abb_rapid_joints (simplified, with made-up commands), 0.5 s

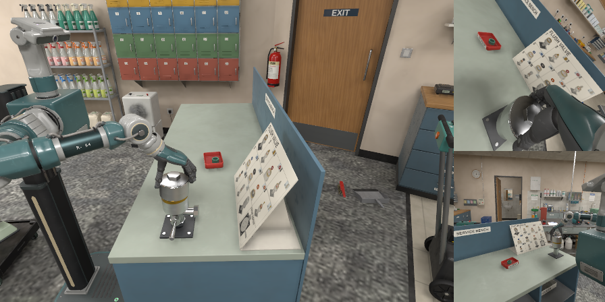R joints 115 68 -110 108 96 -59 7, 528 -237 194, -6 -4 -100, 85 53 -7, 89, tips 15 -6 125, 21 100 126, 4 97 126, -12 94 121, -28 95 107. Torso joints 693. Base. Camera 699 -909 648, 0 89 -46, 100 0 -1
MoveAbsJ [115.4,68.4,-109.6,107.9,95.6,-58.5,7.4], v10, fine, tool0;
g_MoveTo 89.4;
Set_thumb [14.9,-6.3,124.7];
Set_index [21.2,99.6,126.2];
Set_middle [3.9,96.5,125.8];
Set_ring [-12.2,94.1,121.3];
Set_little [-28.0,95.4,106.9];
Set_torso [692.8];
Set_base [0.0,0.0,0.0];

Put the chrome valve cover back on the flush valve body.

MoveAbsJ [114.3,71.5,-109.5,110.7,93.6,-54.6,7.6], v30, fine, tool0;
g_MoveTo 74.3;
Set_thumb [15.8,24.4,127.8];
Set_index [19.2,82.6,129.2];
Set_middle [4.7,83.6,125.5];
Set_ring [-12.2,93.9,121.3];
Set_little [-27.7,95.5,106.9];
